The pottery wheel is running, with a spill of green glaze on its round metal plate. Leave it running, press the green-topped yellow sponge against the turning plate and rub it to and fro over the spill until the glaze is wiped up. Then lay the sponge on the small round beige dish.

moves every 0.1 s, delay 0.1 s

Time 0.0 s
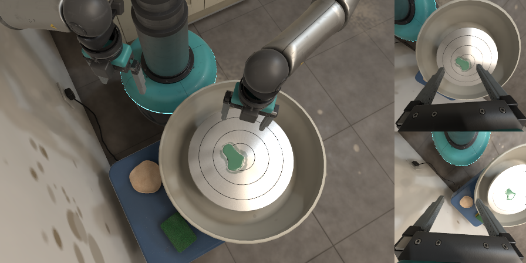C572 R457653325500600501596500472080e399612353 L526664308500600499596500473080e569609360

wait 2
L495501494501507500500
L489502487502515500500
L484503480503523499500
L480503476503528499460
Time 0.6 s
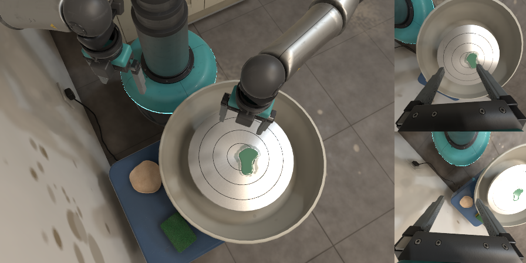C572 R457653325500600501596500472080e399612353 L524665305500600501593500463080e567610356

L478503473503530499460
L479504474503530498460
L479504474502531498460
L479504473502531497467
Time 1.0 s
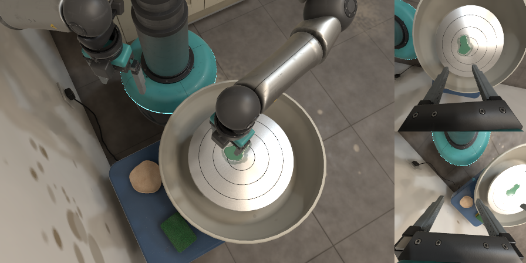C572 R457653325500600501596500472080e399612353 L515667294504600505569501428053e557612342

L479503472502531497500
L479503472502531497500
L480504472501531497500
L479504472500531497500
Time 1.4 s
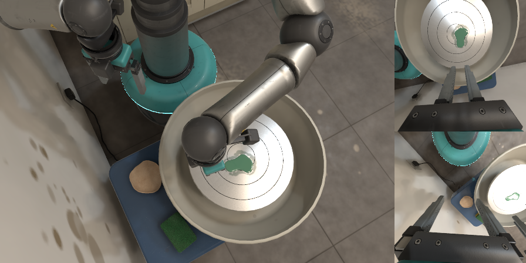C572 R457653325500600501596500472080e399612353 L507668284510599506535502406022e545611329

L479503472500531497500
L479503472500531497500
L479504471499530497500
L478504471499530497500
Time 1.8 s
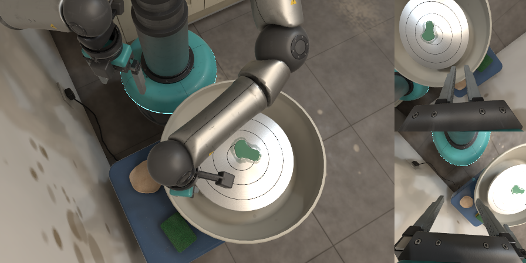C572 R457653325500600501596500472080e399612353 L497670270517599500484503401020e533608320

L478503471499531496500
L478503471498531497500
L480503474498528497500
L483503477498524498500
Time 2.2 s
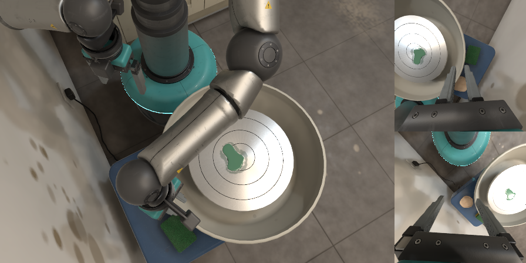C572 R457653325500600501596500472080e399612353 L488671258520597490443504418020e520604314

L486502483498519499500
L491501488498513499500
L496501494499506499500
L498500498500502500500
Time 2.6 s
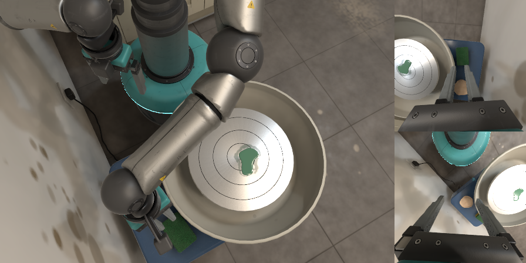C572 R457653325500600501596500472080e399612353 L482672250519597482422504437020e513601312

L500500500
hold
hold
R500502500 L500502500
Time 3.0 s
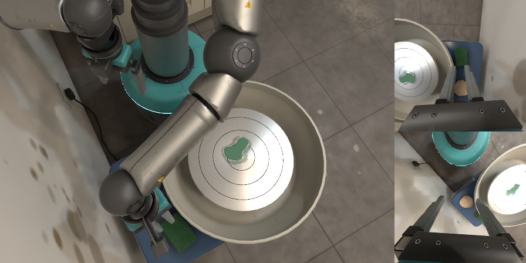C572 R457653325500600501596500472080e399612353 L482672250519597482421504439020e512601312

R500507500e500507500 L500507500e501507500
R500514500e500514500 L500514500e502515500
R500520500e500520500 L501520500e502521500
R500524500e500523501 L500525500e499523501
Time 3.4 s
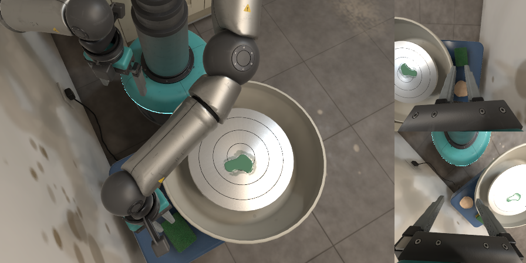C572 R457656325500600501596500472080e399615353 L482675250519597482421504439020e512604312

R500528500e500524502 L500528500e498524501
R500526500e500523502 L499526500e498523501
R500522500e500522501 L500522500e500522501
R500520500e500521500 L500520500e501521500
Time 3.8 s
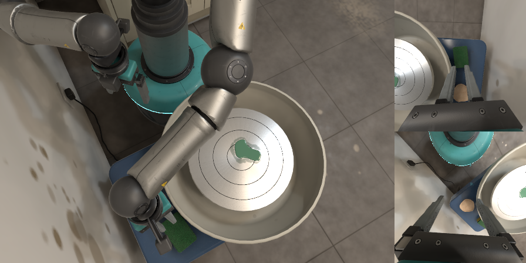C572 R457667325500600501596500472080e399625354 L482687250519597482421504438020e511614312

R500520500e500521499 L500520500e502521500
R500521500e500521499 L500521499e501522500
R500522500e500522500 L500522500e501522500
R500522500e500522500 L500522500e500522500
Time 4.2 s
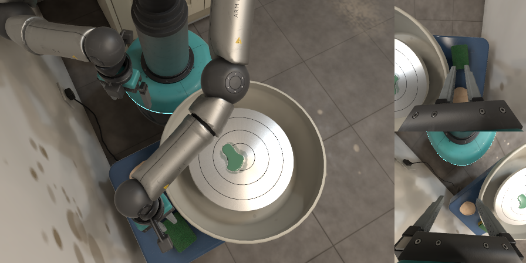C572 R457676325500600501596500472080e399635354 L482696250519597482421504438020e511623312

R500520500e500521500 L500520500e501522500
R500516500e501520498 L500516500e503520499
R500509500e501513498 L500509500e503514499
hold
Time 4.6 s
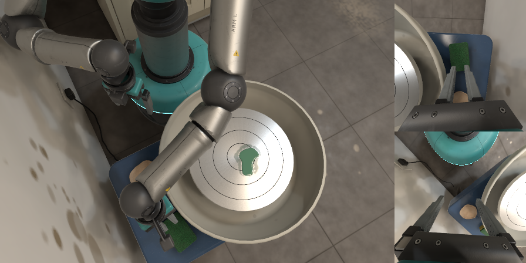C572 R457685325500600501596500472080e399644353 L482704250519597482421504439020e512632312

hold
L500501500
hold
R500501500
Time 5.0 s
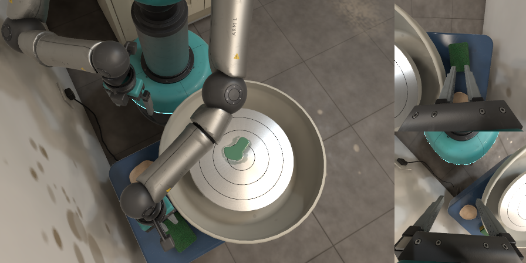C572 R457685325500600501596500472080e399645353 L482705250519597482421504438020e512634312

hold
hold
hold
hold
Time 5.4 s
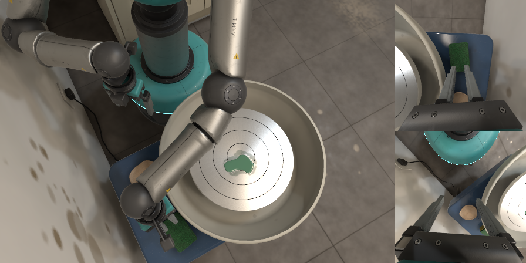C572 R457685325500600501596500472080e399645353 L482705250519597482421504438020e512634312

hold
hold
hold
hold
